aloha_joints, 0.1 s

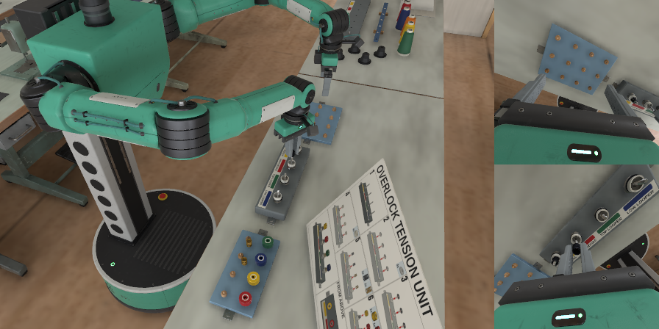R joints 99 8 -107 82 -79 76 -75, 608 47 105, 0 0 -100, -56 -83 0, 15. L joints 98 54 -96 92 -85 90 -125, 627 346 169, 0 0 -100, 27 -96 0, 110. Torso joints 631. Base. Camera 799 -753 848, -28 66 -70, 93 37 -2
[1.716, 0.937, -1.676, 1.614, -1.483, 1.578, -2.190, 1.00, 1.735, 0.143, -1.866, 1.425, -1.375, 1.329, -1.310, 0.14, 0.631, 0.000, 0.000, 0.000]

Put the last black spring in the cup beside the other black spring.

[1.716, 0.937, -1.676, 1.614, -1.483, 1.578, -2.190, 1.00, 1.728, 0.143, -1.869, 1.426, -1.380, 1.322, -1.307, 0.10, 0.631, 0.000, 0.000, 0.000]
